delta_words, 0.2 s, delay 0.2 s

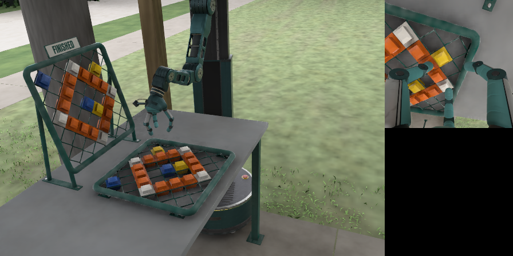R -199 674 1422, 0 100 -1, 66 1 75, 73, tips 0 -45 152, 38 22 152, -39 22 152. Base. Camera 803, -3 43 90, 100 7 0

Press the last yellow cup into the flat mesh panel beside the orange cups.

R right 10 up 40 away 19 tipaway 0 open 6t500498500i503501500m497501500 B500500500
